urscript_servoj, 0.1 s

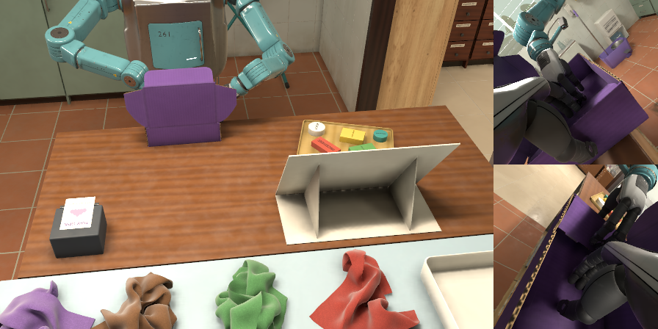R joints 91 30 -94 92 91 -46 -17, 514 -28 857, 1 -1 -100, 25 97 0, 28, tips 16 24 124, 21 66 125, 4 68 125. L joints 56 26 -34 85 88 -83 -55, 526 100 888, 0 -23 -97, 0 97 -23, 54, tips 16 -15 125, 22 -83 125, 4 -84 125. Torso joints 248. Base. Camera 1971 35 1866, -77 10 -63, 13 99 0
servoj([1.5831, 0.5167, -1.6464, 1.6076, 1.5925, -0.7959, -0.2984]) # right
rq_move(180) # right
set_thumb([0.016, 0.024, 0.124]) # right
set_index([0.021, 0.066, 0.125]) # right
set_middle([0.004, 0.068, 0.125]) # right
servoj([0.9841, 0.4616, -0.5965, 1.4763, 1.5297, -1.4485, -0.9571]) # left
rq_move(113) # left
set_thumb([0.016, -0.015, 0.125]) # left
set_index([0.022, -0.083, 0.125]) # left
set_middle([0.004, -0.084, 0.125]) # left
set_torso([0.248])
set_base([0.000, 0.000, 0.0000])

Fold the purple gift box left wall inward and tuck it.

servoj([1.5576, 0.5198, -1.6517, 1.5985, 1.5884, -0.7723, -0.3179]) # right
rq_move(187) # right
set_thumb([0.015, 0.027, 0.124]) # right
set_index([0.021, 0.067, 0.125]) # right
servoj([1.0245, 0.4487, -0.6368, 1.4447, 1.4770, -1.4657, -0.9374]) # left
rq_move(134) # left
set_thumb([0.015, -0.018, 0.125]) # left
set_index([0.021, -0.078, 0.125]) # left
set_middle([0.004, -0.079, 0.125]) # left
set_torso([0.247])
set_base([0.000, 0.000, 0.0001])
